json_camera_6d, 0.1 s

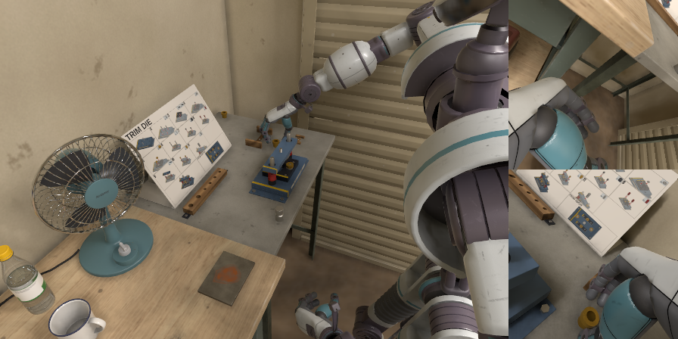R 93 -132 1444, -1 78 62, -100 -6 6, 45, tips 22 25 153, 33 90 155, 9 90 155. L 201 376 993, 48 -19 85, 82 -25 -52, 40, tips 21 -27 153, 30 -88 155, 6 -88 154. Base. Camera 1695, -4 -78 -62
{"right": {"position": [0.093, -0.132, 1.444], "rotation": [-0.088, 0.619, -0.780, -0.996, -0.061, 0.064], "gripper": 0.045, "thumb": [0.022, 0.025, 0.153], "index": [0.033, 0.090, 0.155], "middle": [0.009, 0.090, 0.155]}, "left": {"position": [0.201, 0.376, 0.993], "rotation": [-0.314, -0.949, -0.039, 0.818, -0.249, -0.519], "gripper": 0.040, "thumb": [0.021, -0.027, 0.153], "index": [0.030, -0.088, 0.155], "middle": [0.006, -0.088, 0.154]}, "base": [0.000, 0.000, 0.000]}

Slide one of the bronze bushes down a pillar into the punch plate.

{"right": {"position": [0.093, -0.127, 1.448], "rotation": [-0.088, 0.621, -0.779, -0.996, -0.063, 0.062], "gripper": 0.039, "thumb": [0.022, 0.028, 0.153], "index": [0.034, 0.088, 0.154], "middle": [0.009, 0.087, 0.155]}, "left": {"position": [0.200, 0.376, 0.993], "rotation": [-0.314, -0.949, -0.040, 0.818, -0.249, -0.518], "gripper": 0.040, "thumb": [0.021, -0.027, 0.153], "index": [0.030, -0.088, 0.155], "middle": [0.006, -0.088, 0.154]}, "base": [0.000, 0.000, 0.000]}
